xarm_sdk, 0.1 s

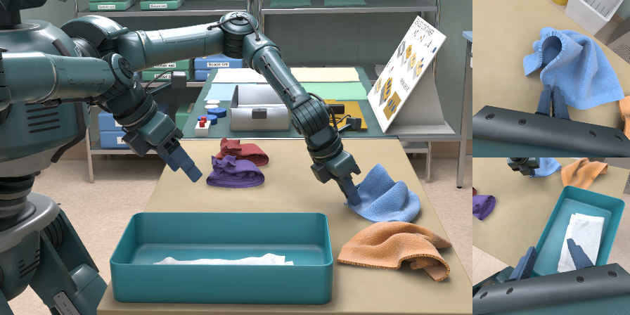R 359 3 177, 34 46 -82, 82 -57 2, 61. L 558 359 18, 34 34 -88, 71 -71 0, 6. Base. Camera 912 -1008 576, -39 86 -32, 91 40 -3
right.set_servo_cartesian([358.9, 2.5, 177.4, 178.7, -34.9, 56.0])
right.set_gripper_position(470)
left.set_servo_cartesian([558.4, 359.3, 18.0, 179.8, -28.5, 45.0])
left.set_gripper_position(44)
base.move(0.0, 0.0, 0.0)

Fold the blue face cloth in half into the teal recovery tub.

right.set_servo_cartesian([359.3, 2.9, 177.1, 178.8, -34.8, 56.0])
left.set_servo_cartesian([558.5, 359.3, 14.0, 180.0, -28.2, 44.9])
left.set_gripper_position(56)
base.move(0.0, 0.2, 0.0)
